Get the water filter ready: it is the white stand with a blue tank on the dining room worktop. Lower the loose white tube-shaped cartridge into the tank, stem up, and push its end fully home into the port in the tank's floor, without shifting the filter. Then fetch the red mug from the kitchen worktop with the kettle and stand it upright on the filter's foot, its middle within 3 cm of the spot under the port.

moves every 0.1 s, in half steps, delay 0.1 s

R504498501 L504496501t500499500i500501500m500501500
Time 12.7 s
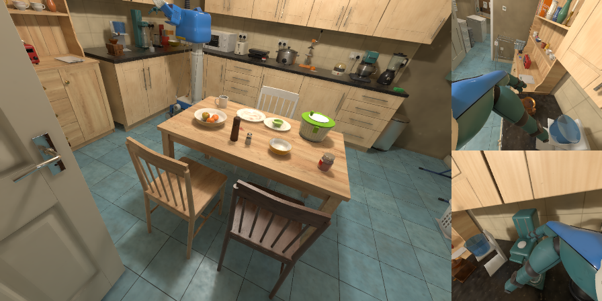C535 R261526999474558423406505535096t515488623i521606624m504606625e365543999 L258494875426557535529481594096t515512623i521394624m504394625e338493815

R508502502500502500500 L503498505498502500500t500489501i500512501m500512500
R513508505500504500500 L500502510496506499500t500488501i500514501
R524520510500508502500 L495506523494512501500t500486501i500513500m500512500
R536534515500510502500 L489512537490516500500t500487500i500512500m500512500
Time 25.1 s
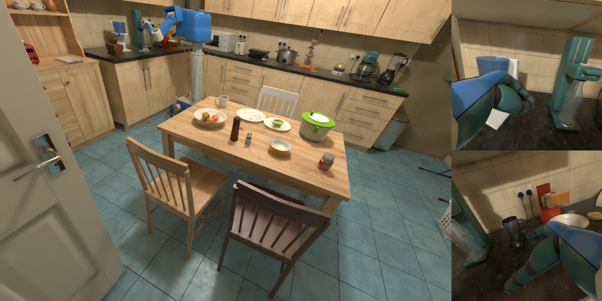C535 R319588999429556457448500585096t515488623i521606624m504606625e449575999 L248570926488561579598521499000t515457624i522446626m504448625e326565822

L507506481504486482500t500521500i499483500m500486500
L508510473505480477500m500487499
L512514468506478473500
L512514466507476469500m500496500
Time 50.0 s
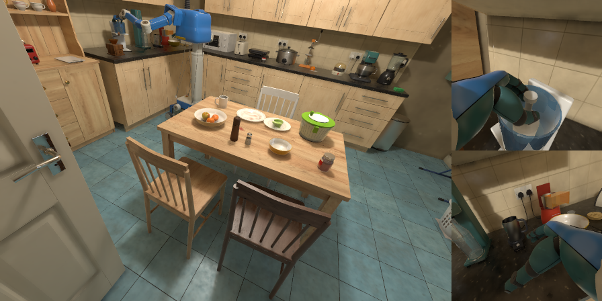C535 R319588999429556457448500585096t515488623i521606624m504606625e449575999 L189556908472564572595509529036t516479624i521428625m504427625e294552837

L509480488
L517474481t500506500i500494500m500494500
L531466474t500507500i500493501
L548464470i500494500
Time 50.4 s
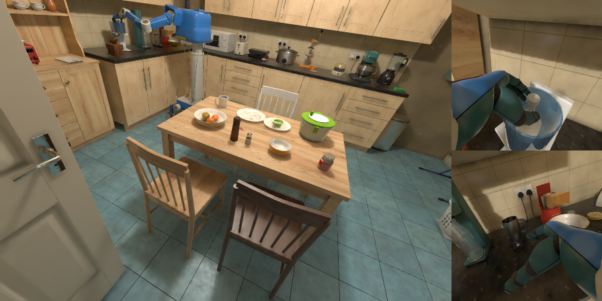C535 R319588999429556457448500585096t515488623i521606624m504606625e449575999 L191553905472564572595509529042t516482624i521425625m504424626e295550835

L567468470
L582474474t500504500i500496500m501496500e552492453
L591488488502504499500t500516500i500484500m501484500e557508458
L596504504503506497500t500523499i500475499m500475500
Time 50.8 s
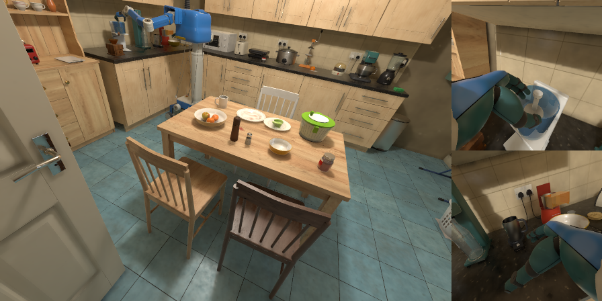C535 R319588999429556457448500585096t515488623i521606624m504606625e449575999 L204547900471564572595510529054t515487625i521419625m504419626e304546826

L593524524503508497500t500520499m500478500
L587538541503510497500t500513498
L579554556503512497500i500497499
L573562564505514497500
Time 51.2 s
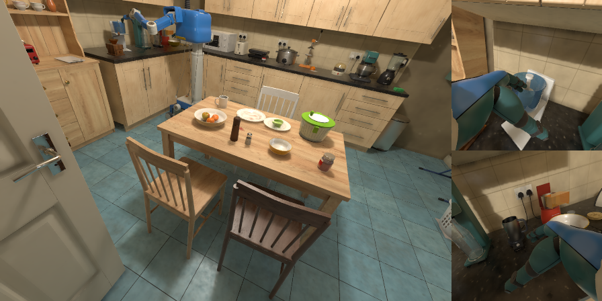C535 R319588999429556457448500585096t515488623i521606624m504606625e449575999 L222553906477563574597507524096t515511623i522395624m504394626e314551821

L572566570505514495500
L573566573505514495500
L574566571505514495500
L574564569505514497500
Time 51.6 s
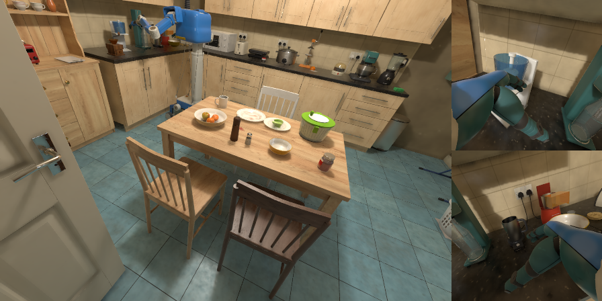C535 R319588999429556457448500585096t515488623i521606624m504606625e449575999 L236567920485561578599504515096t515512623i522395624m504394626e319561823

L571562566505514497500e525556526
L568558561505514497500e524554528
L558550553503512497500
L548540542503510497500
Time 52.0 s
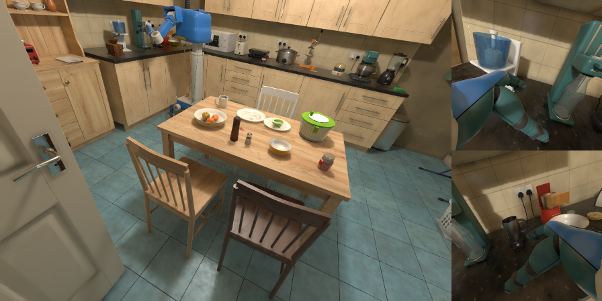C535 R319588999429556457448500585096t515488623i521606624m504606625e449575999 L250580933494558581600501506096t515512623i522395624m504394626e324572828

L532526528
L523516518502504499500
L513506507
hold
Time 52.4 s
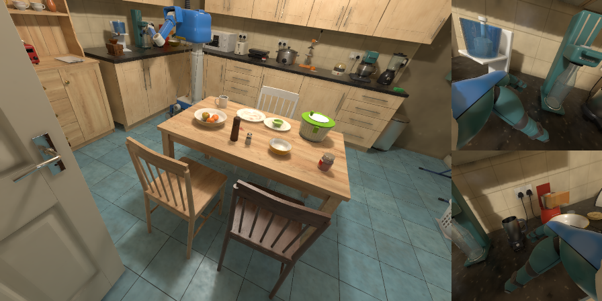C535 R319588999429556457448500585096t515488623i521606624m504606625e449575999 L256585939498557582600500502096t515512623i522395624m504394626e326577831

L500498498
hold
hold
hold
hold
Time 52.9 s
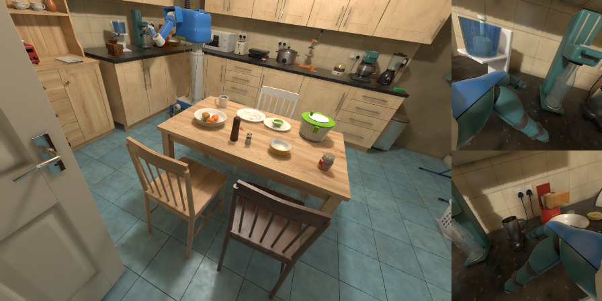C535 R319588999429556457448500585096t515488623i521606624m504606625e449575999 L256585939498557582600500502096t515512623i522395624m504394626e326577831

L501498496
hold
hold
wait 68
B499499496
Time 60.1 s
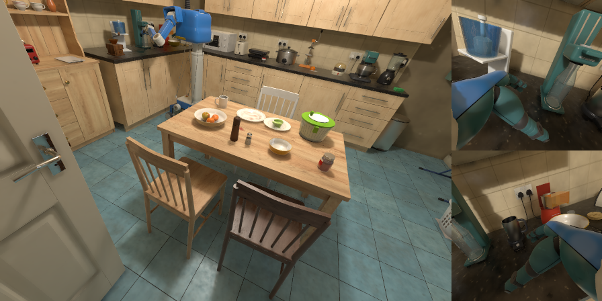C535 R319588999429556457448500585096t515488623i521606624m504606625e449575999 L256585938498557582600500502096t515512623i522395624m504394626e326577831

B497498489
B495496482
B493494474
L506496501 B490492466
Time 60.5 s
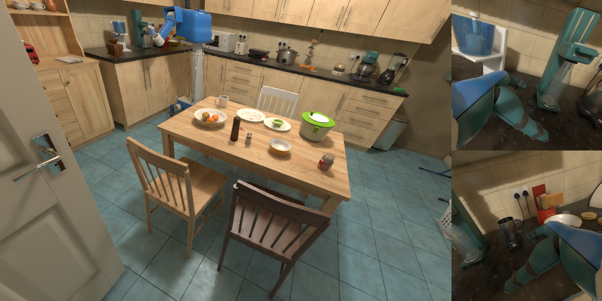C535 R325588999428556459451500587096t515488623i521606624m504606625e453575999 L258586944502557582600499498096t515512623i522395624m504394626e325577833

B488490459
B486489452
B485488446
B483487440
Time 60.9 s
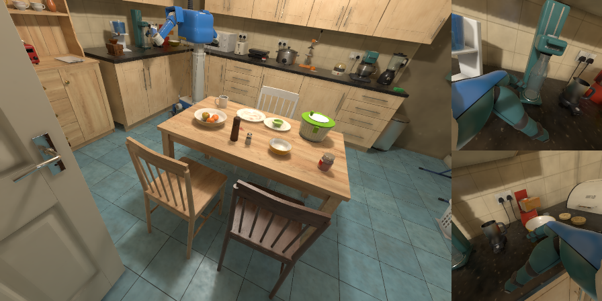C535 R346588999423556469463500593096t515488623i521606624m504606625e471575999 L268586962512557581599500486096t515512623i522395624m504394626e321577843

B481485434
B479484429
B478484424
B477483422
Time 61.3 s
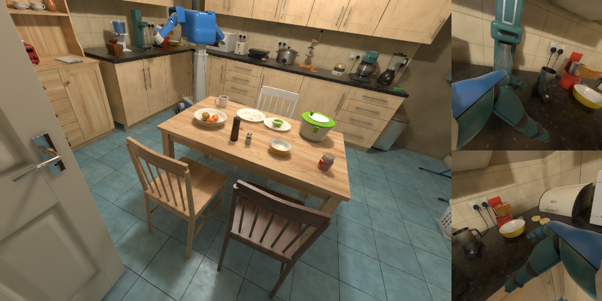C535 R381588999419556485482500598096t515488623i521606624m504606625e499575999 L288586988528557577594499466096t515512623i522395624m504394626e317577860

B476482419
B476482417
B475482416
B475482414
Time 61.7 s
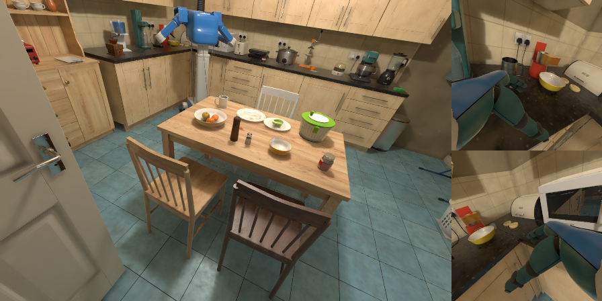C535 R424588999417556505506500600096t515488623i521606624m504606625e528575983 L319585999546557568583500445096t515512623i522395624m504394626e316577881

B475482414
B475482415
B476482417
B476482419
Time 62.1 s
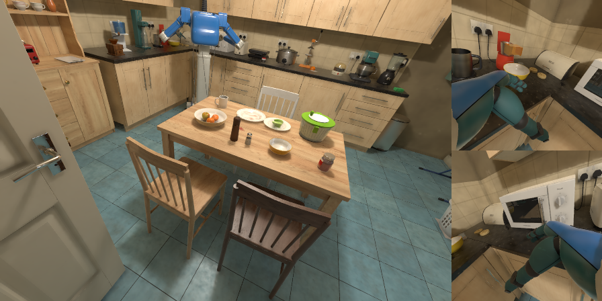C535 R468588999421556525531500595096t515488623i521606624m504606625e551575948 L357585999561557555567500426096t515512623i522395624m504394626e320577904

B477483421
B478484426
B480485430
B481486435
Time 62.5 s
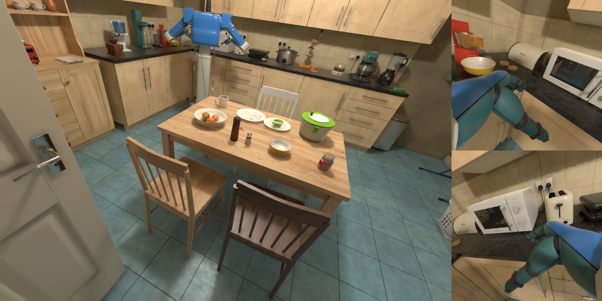C535 R504588999429556542551500586096t515488623i521606624m504606625e564575913 L393585999572557540548500412096t515512623i522395624m504394626e329577923

B483487439
B485488446
B487489453
B488490459
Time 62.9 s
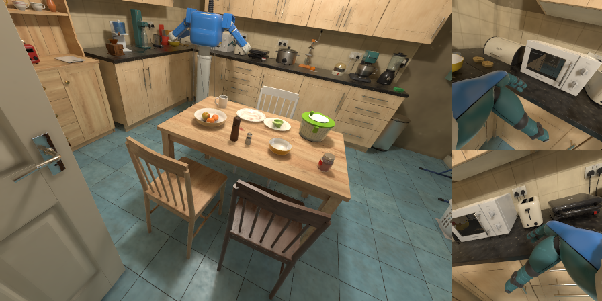C535 R528588999437556554565500576096t515488623i521606624m504606625e568575884 L421585999578557527533500405096t515512623i522395624m504394626e339577936

B490492467
B493494475
B495496482
B497498490
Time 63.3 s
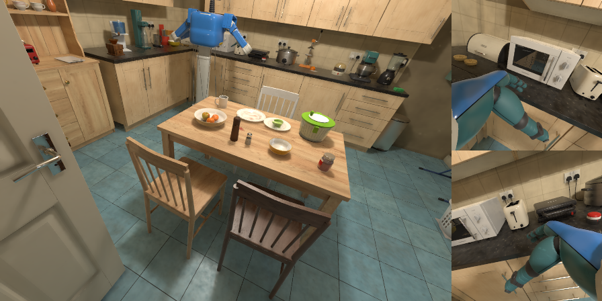C535 R539588992442556560572500569096t515488623i521606624m504606625e569575867 L436585999580557519524500403096t515512623i522395624m504394626e346577942

B500500496
B502500495
B505498489
B507497482
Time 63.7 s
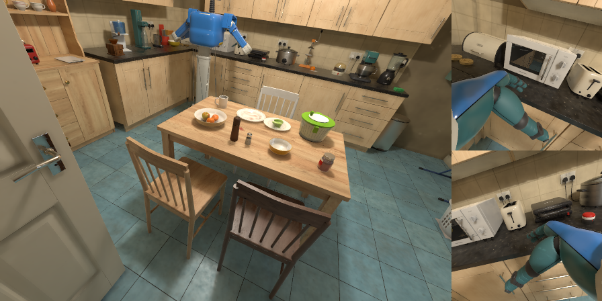C535 R541588990444556561574500568096t515488623i521606624m504606625e568575864 L439585999580557518522500402096t515512623i522395624m504394626e347577944

B510496475
B512495469
B515494462
B517493457
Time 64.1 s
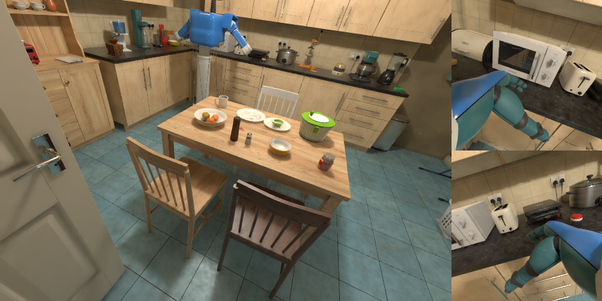C535 R552588986449556565579500562096t515488623i521606624m504606625e569575859 L453585999582557511514500401096t515512623i522395624m504394626e354577954

B520492451
B522491445
B523491440
B525490435
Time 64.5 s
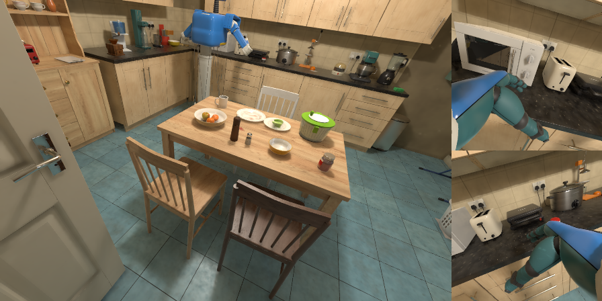C535 R571588978459556572587500549096t515488623i521606624m504606625e568575849 L481586999582557499499500400096t515512623i522395624m504394626e370577974

B527489431
B528487427
B529487424
B531486421
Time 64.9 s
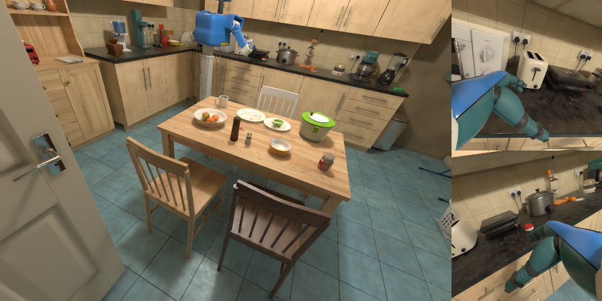C535 R594588961475556579595500530096t515488623i521606624m504606625e566575836 L521586999580557482478500402096t515512623i522395624m504394626e396577998

B532486418
B533486416
B533486414
B533485414
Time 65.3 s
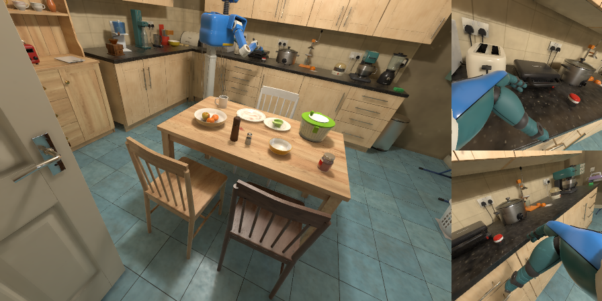C535 R617588935495556583600500506096t515488623i521606624m504606625e559575821 L566586999573557463455500411096t515512623i522395624m504394626e433577999

B533485413
B534485412
B534485413
B533485414
